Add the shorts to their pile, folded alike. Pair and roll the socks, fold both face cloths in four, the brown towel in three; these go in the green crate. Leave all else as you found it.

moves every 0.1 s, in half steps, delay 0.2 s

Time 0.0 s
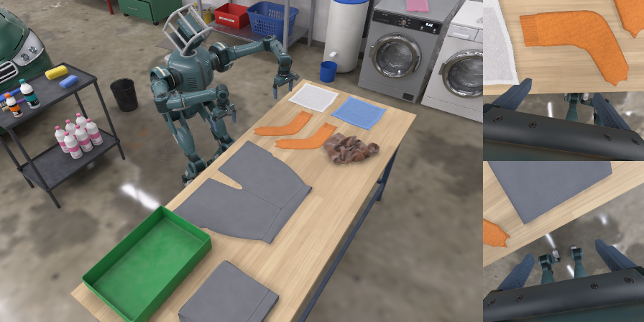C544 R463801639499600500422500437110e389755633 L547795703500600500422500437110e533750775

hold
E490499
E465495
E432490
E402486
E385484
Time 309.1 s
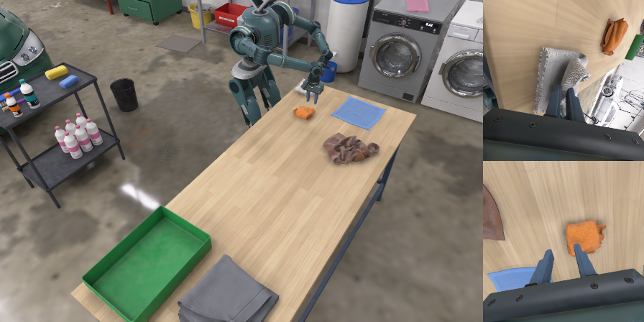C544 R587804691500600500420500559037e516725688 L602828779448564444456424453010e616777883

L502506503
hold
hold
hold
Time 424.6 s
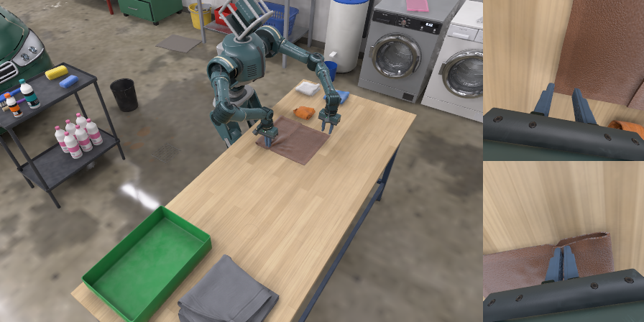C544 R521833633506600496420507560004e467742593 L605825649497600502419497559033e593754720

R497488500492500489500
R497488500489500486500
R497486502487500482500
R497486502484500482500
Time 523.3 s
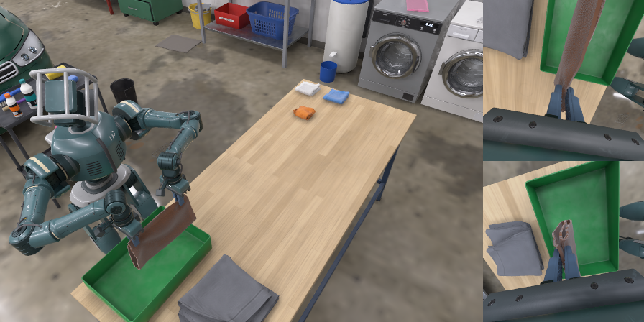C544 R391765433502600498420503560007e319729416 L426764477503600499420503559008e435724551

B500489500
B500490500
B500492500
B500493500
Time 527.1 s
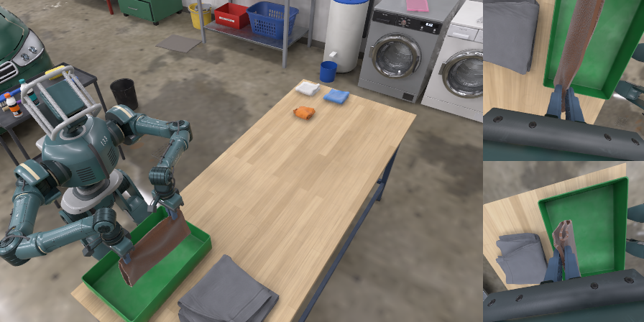C544 R387767417502600498420503560007e313730409 L422766461503600499420503559008e426725536

R505510478500498500500 L503510479497498500500
R505510478 L503512479
R503512479 L503514479
R503520479 L502518477
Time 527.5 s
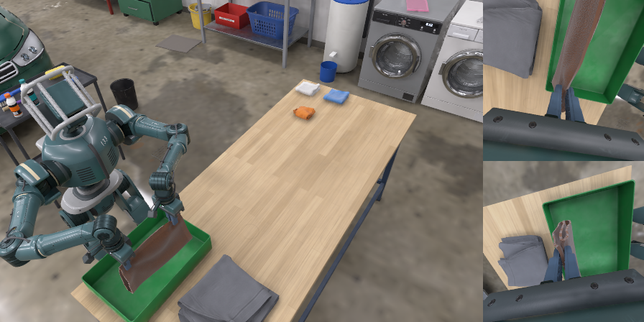C544 R388769412502600498419503559007e313730409 L423768457503600498419504559008e424726532

R503526476 L502524477
R503532476 L502532477
R505536478 L503536479
R505540481 L502540480
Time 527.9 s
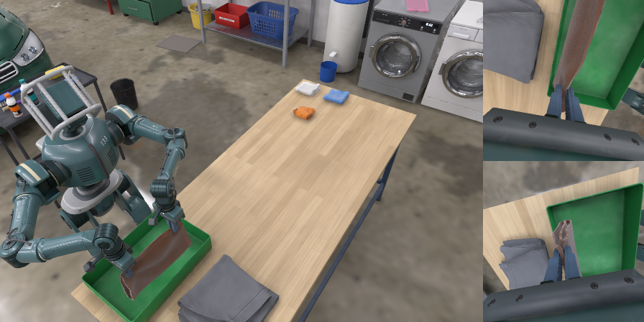C544 R389773407502600498419503559007e314732409 L423772452503600498419504559008e422728528

R504542483 L501540483
R503540487 L501540489
R499536493 L502538493
R497532497499500498500 L500536497e500512500
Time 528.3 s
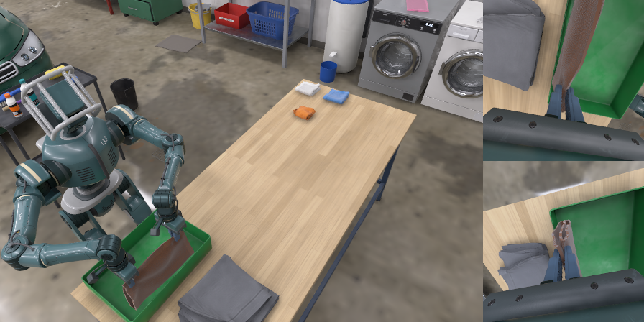C544 R390782403502600498419503559007e314736408 L424781448503600498419504559008e419732524

R498532501 L497534500499500498500
R497532503499500498500 L497532503
R497530503 L495532504
R495528504500500497500 L495528504499500498500
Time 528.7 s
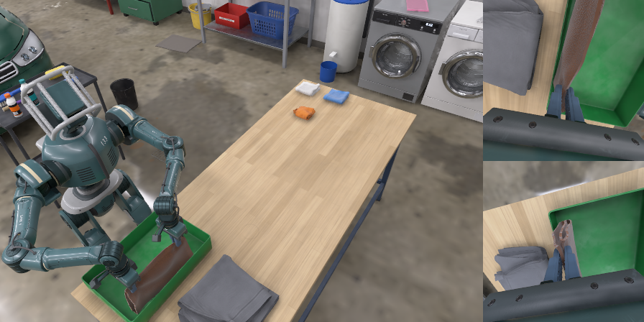C544 R390790403503600497419504559007e313739408 L424789447504600497419505559008e419735524

R494526505 L495528504
R492526506497500497500 L491526508497500497500
R489524509497500497500 L488524510496500495500
R485522510496500495500 L486522512496500495500
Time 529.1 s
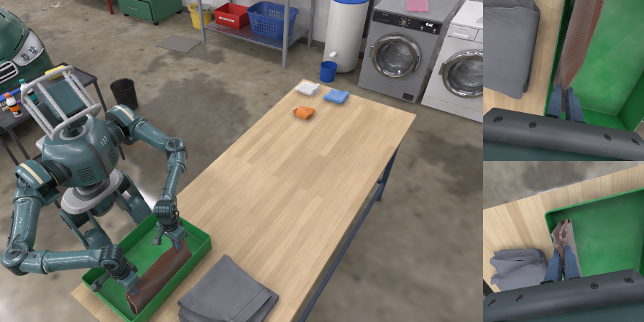C544 R388796404505600497419506559007e311742408 L423795448505600496419506559008e420739525

R483522511496500495500 L485522510497500497500
R483522511497500497500 L483522511497500497500
R485520510497500497500 L486520512499500496500
R486520512497500497500 L486520512499500496500
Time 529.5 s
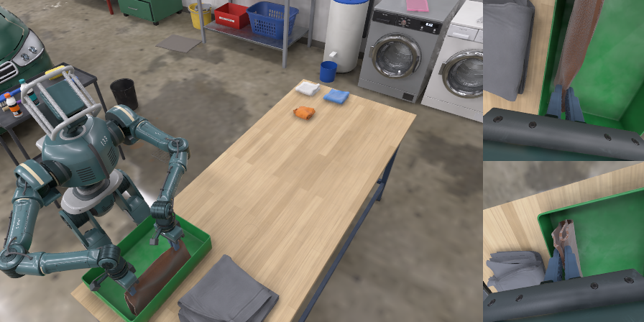C544 R385801406508600494420510559007e306744407 L419800450508599494420510559008e423742528

R486522512497498497500 L483520511497500497500
R486520509499498496500 L485520510e506502510
R485518510499500496500 L488518510499500498500
R486518512497500497500 L486516509497500497500
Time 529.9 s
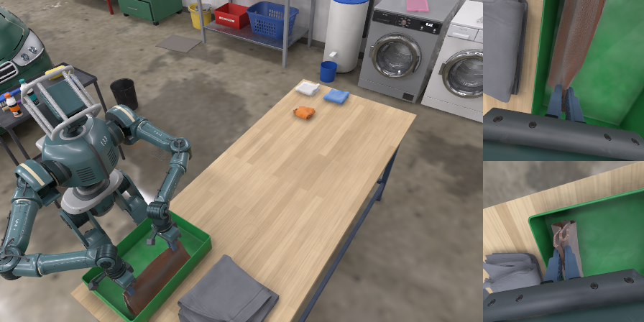C544 R382805408510599492420513558007e302746406 L416805453511599492420513559008e424744531

R489516509 L486516509
R494508505499500498500 L492510506
hold
hold
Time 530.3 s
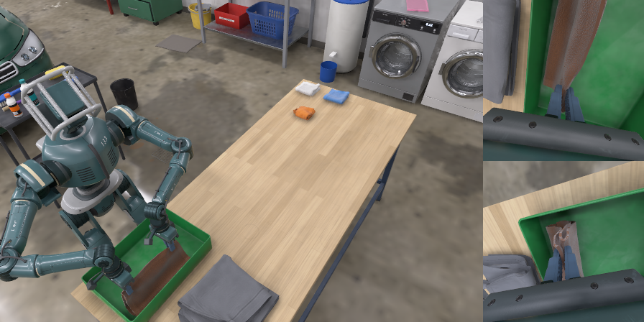C544 R379809410513599491420515558007e298748406 L413808455512599491420515559008e425745532

R500500500
hold
hold
L500500500499500498500
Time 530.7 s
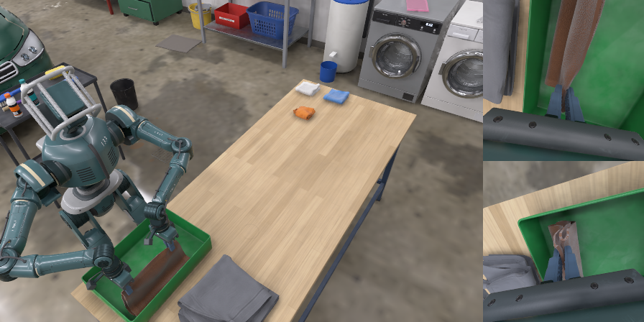C544 R379809410513599491420516558007e298748406 L413808455512599491420515559008e425745532

hold
R497504503 L497504503
R491512505499500498500 L494510505499500498500
R486518509 L489516509497500497500
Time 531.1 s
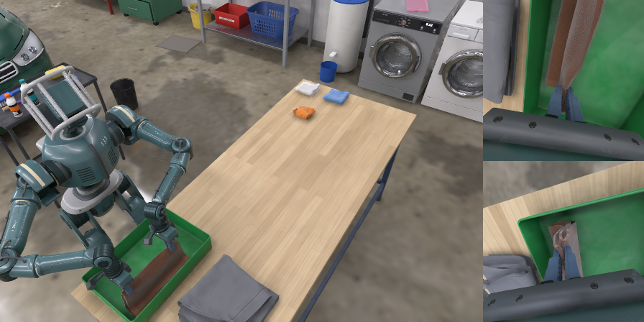C544 R379809410513599491420515558007e298748406 L413808455513599490421516559008e425745532

R483518511497500497500 L488518510496500495500
R483518511 L485520510496500495500
R482520513497500497500 L483520511499498496500
R480522514 L483522511499498496500
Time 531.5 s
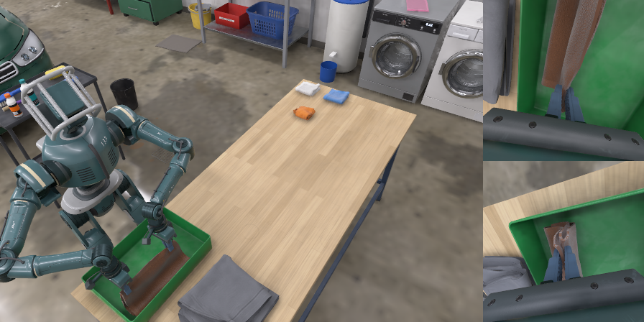C544 R376812413514598490421517558007e295749406 L411812457515598488421519558008e426746534

R480522514497500497500 L482522513496500495500
R479524515497500497500e482498500 L482522515495500494500
R477524516497500497500e483502501 L482522515496500495500
R479522515496500495500e481508503 L480524514496500495500
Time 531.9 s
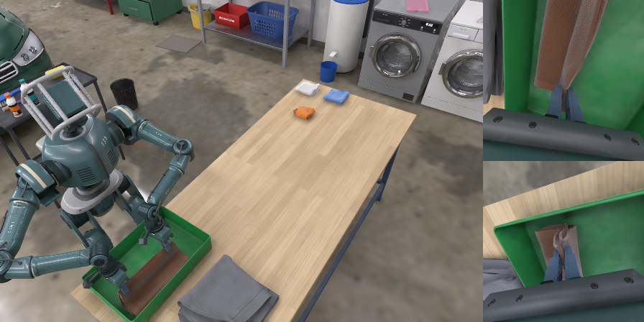C544 R372817415516598488421520558007e291751406 L407817459519597486421523557008e426748534

R477524516496500495500e478508502 L479524515496500495500
R477522516 L479522515496500495500
R479520515497500497500 L482520515498500494500
R480520514496500495500 L483520514498500494500
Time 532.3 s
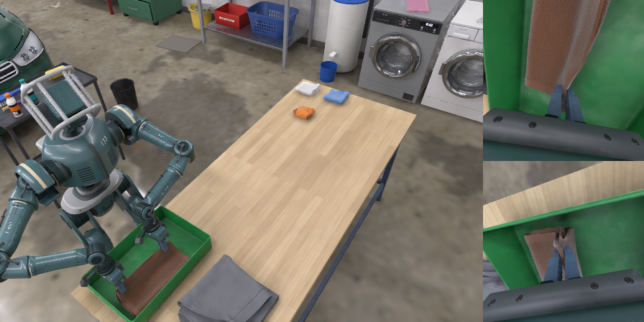C544 R367822419519597486422523558007e287752406 L403822463522596483422528557008e426750535

R480520514 L482518513496500495500
R482516513499500498500 L483516511496500495500
R483516514499500498500 L485516510497500497500
R486514512 L486514509499500498500
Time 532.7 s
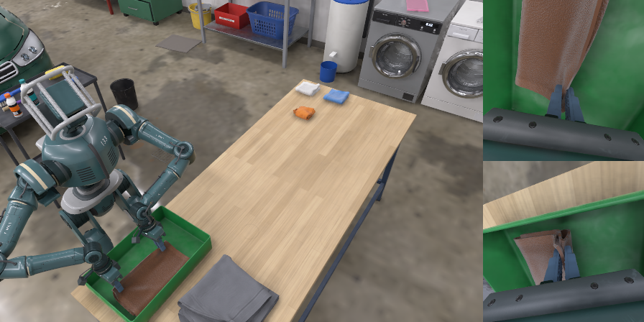C544 R363826422521597484422526557007e283753407 L399826466526595481424532556008e426753535

R486512509499500498500 L489512509499500498500
R491508505 L494506505499500498500
L497502503
hold
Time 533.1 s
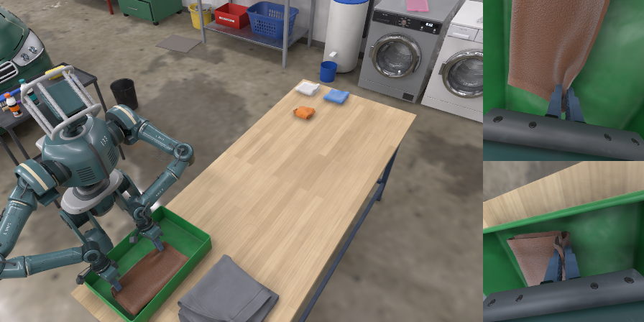C544 R360829425522596484422527557007e281754407 L397829468528594480424534555008e425755535

R500500500
hold
R498500501500500500506 L500500500500500500504
L498498501
R498498501500500500509 L498498501500500500508
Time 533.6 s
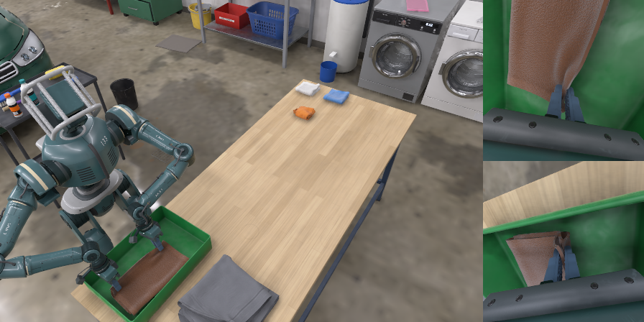C544 R360829425522596484423527557007e281754407 L396829468528594480424535555008e425755535

R498498501 L497498503
R497496503500500497509 L497498503500500500509
L497496503
R498498501500500500509 L497496503500500500509
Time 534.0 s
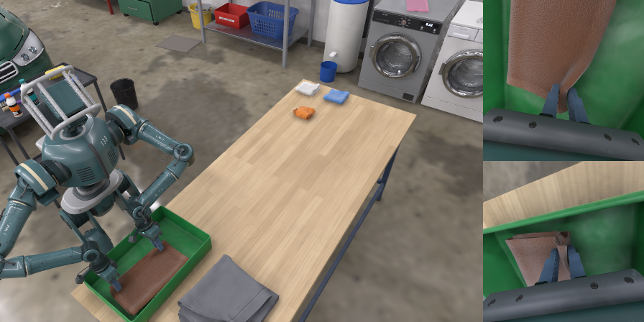C544 R359829425522596484423528557026e280754407 L396828468528594480424535555026e425755535

R498498501 L497498503
R497496503501500502509 L497498503500500500508
R497494503 L495496504
R497494503501500502503 L494496502500500500503
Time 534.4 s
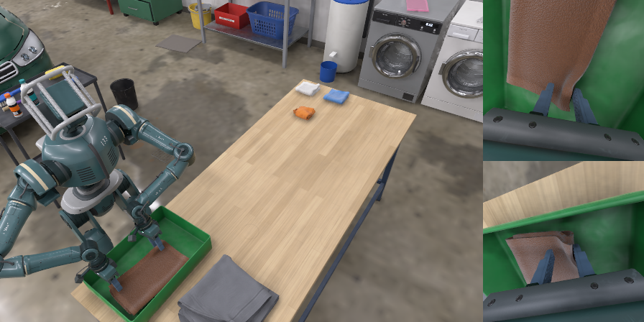C544 R359829425522596484423527557039e279754407 L395828469528594480424535555039e425755536

R497494503 L496494501501500502500
R497490503501500502500 L497490503e502490499
R497486503 L498486504501500502500e502488499
R497484503501500502500 L497484503501500502500e503488500
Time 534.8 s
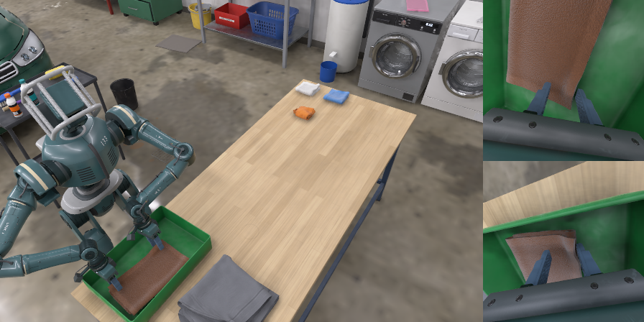C544 R358827426521597485422526557046e279753407 L394827469527594480424534556046e425754535

R496482501 L497482503503500503500
R496480501 L497480503
R497478503501500502500 L497478503501500502500
R498482504 L497482503
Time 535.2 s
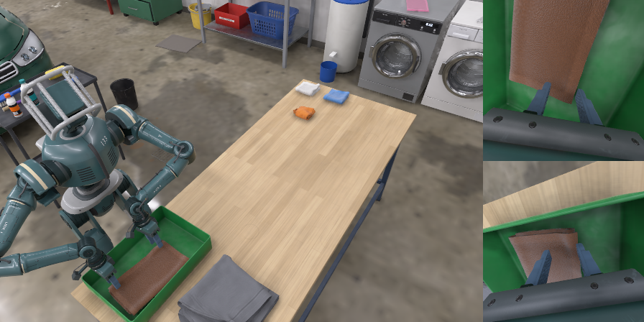C544 R357823426520597485422525558046e278752407 L394823470526595481424532556046e426752536

R497490503 L500490500
hold
hold
hold
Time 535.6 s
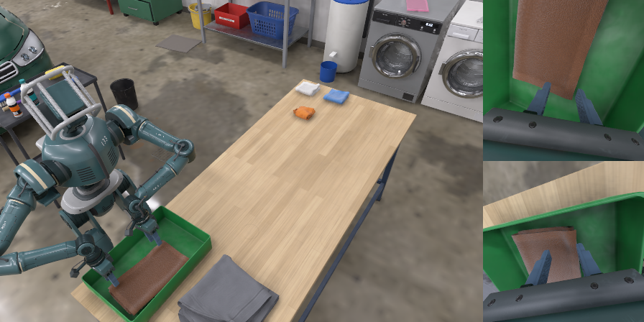C544 R357820427520597486422524558046e277751407 L393820470526595481423532556046e427750536

R502496499498496501500 L500494500501498502500
R502490499500494503500 L500488500500496503500
R501484502500494503500 L500484500500494503500
R501484502500494503500 L498484501501494504500
R500484500500492503500 L498484501501494504500
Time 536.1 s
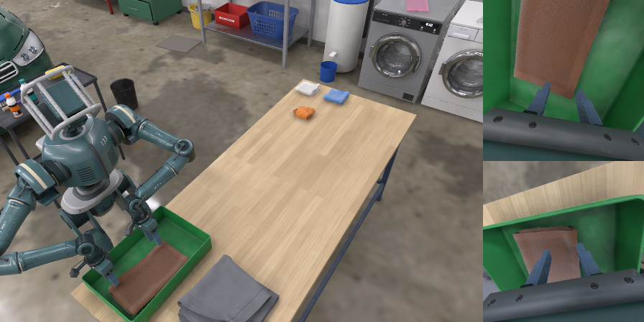C544 R357819427519597486420523556046e278750407 L393818470525595482422531555046e427750536

R500482500501492502500 L500482500500492503500
R503480500500492503500 L498480501501492504500
R503480500500492503503 L498478501501492504503
R503480500500492503500 L500480503501490504500
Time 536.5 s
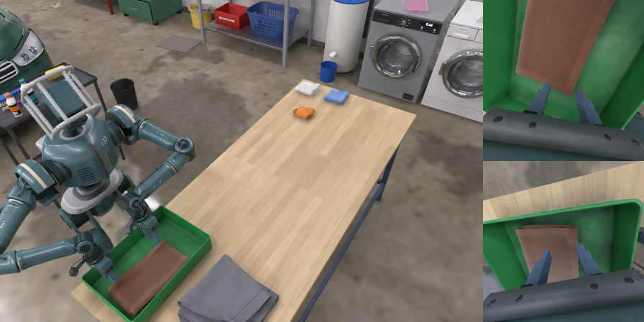C544 R357815427518598487417522551046e278749407 L393814470523596484418528550046e427748536

R503480500500490503500 L500478503501490504500
R504478502500488503500 L498478504500490506500
R504480502501490504500 L497478503500490506500
R506480500500490506500 L497480503501490504500
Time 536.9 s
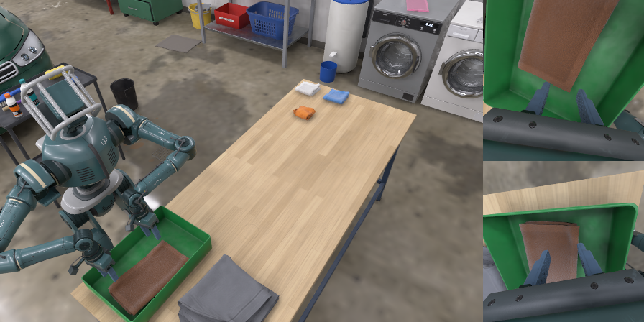C544 R358811427517598488413520545049e278747406 L393809471520597486414525545049e428747537

R506482500498488504500 L497480503501488504500
R506482500500484503500 L498482504500486506500
R506482500500482503503 L497484505501482504503
R508484501501476502500 L497484505503474503500e499490496
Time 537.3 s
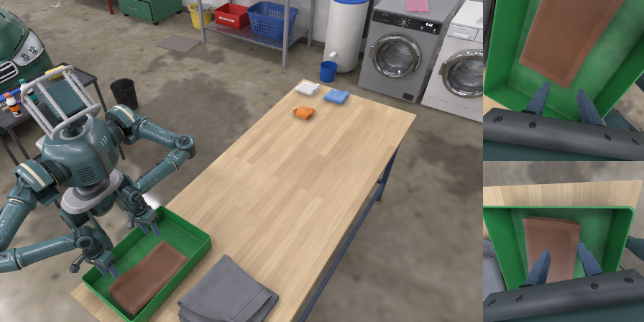C544 R359806427515598489409518537049e280746406 L392805471518598488410521537049e428745537

R511484501502468499500 L498484507501468502500e496490493
R513484503502466499500 L499484508503468500500e498494494
R515484503502466499500 L497486513503466500500e498496494
R518486503502466499500e512490498 L497484513502464499500e496490493
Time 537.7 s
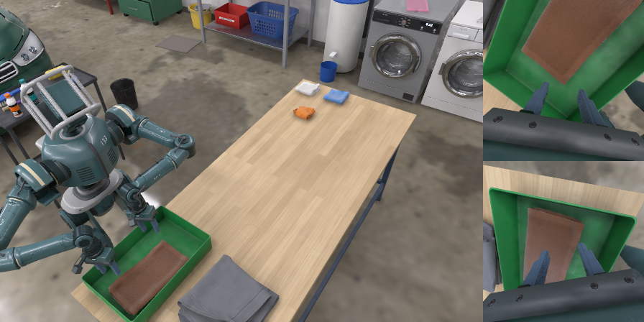C544 R361803427516598493403517518052e281744406 L391802473518598492404519518052e428744537

R521486503500466500503 L499484514503466500503
R522486505500466500500 L500486516503466500500
R525486505503466500500 L500488518501466502500
R528486505503466500500 L499486517500468500500
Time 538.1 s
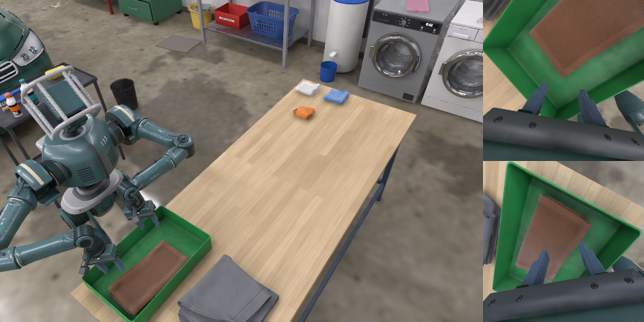C544 R365800428518598498402517493055e283743405 L391798476519598498402519493055e427742535

R529486507502468499500 L500488518503468500500
R529488507502468499500 L501488520503468500500
R529490507502468499500 L502490522503468500503e505482506
R531490506502470499500 L500490521503470500500
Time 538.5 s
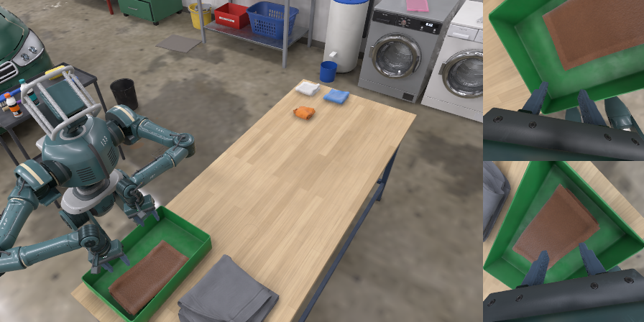C544 R372796430517598505408518466055e290742405 L391795480519598505408519466055e428742536

R531490506500472500503 L500492521503470500500
R531492506500472500500 L500492521500472500500e506486510
R532494507502472499500 L501494523500474500500e506472513
R531496506502474499500 L501494523501474502500e506474513
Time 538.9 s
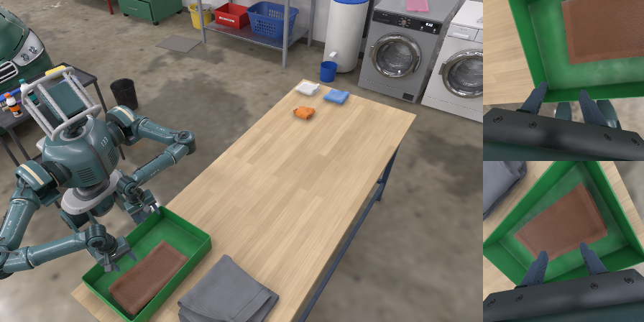C544 R377795431516598509416519449058e295743405 L391793484518598509416520449058e428739537

R528496505500476500500 L501496520503476500500
R531494506500478500500 L501496517503478500500
R526496507502480499500 L500498518501478502500
R525496505502480499500 L501498517500480500500
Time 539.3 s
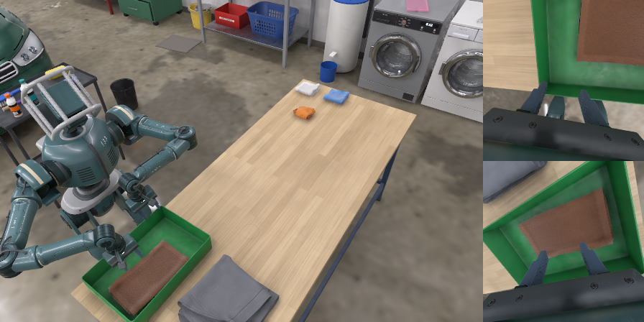C544 R384793432514598513428519434058e302742406 L391792489515598513427520434058e430735540

R524498503500482500500 L501498517502482499500
R522498505500484500500 L500498516503484500500
R519498505502486499500 L500498513501486502500
L501500507500492500500
